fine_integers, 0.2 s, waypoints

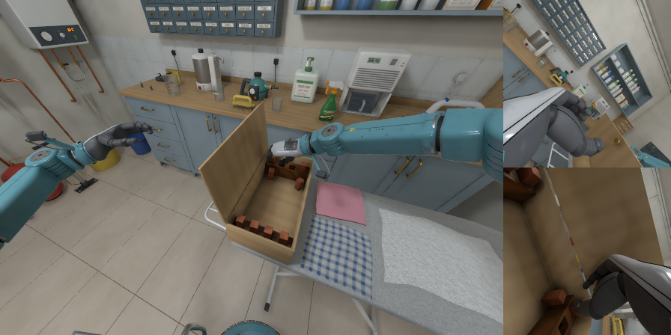R 615 -35 995, 47 16 -87, 5 98 21, 14, tips 15 27 124, 15 67 126, 6 43 74. L 509 356 1147, -3 -99 13, -100 3 0, 47, tips 15 -16 124, 21 -78 126, 4 -78 125. Base. Head 6 43. Camera 141 8 1397, 73 7 -68, 10 -99 0
61460,-3467,99536,1375,26470,2611,1381,1484,2653,12417,1541,6750,12553,627,4319,7374,50923,35617,114732,10945,-11263,12489,4667,1547,-1597,12411,2096,-7775,12552,418,-7752,12535,0,0,0,1007,7516

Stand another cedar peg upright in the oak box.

61177,-3467,99336,-423,26296,1937,1367,1506,2693,12423,1533,6710,12547,617,4305,7367,50914,35631,114758,10944,-11263,12489,4654,1553,-1562,12409,2092,-7836,12507,422,-7745,12539,-8,-20,-3,1003,7517
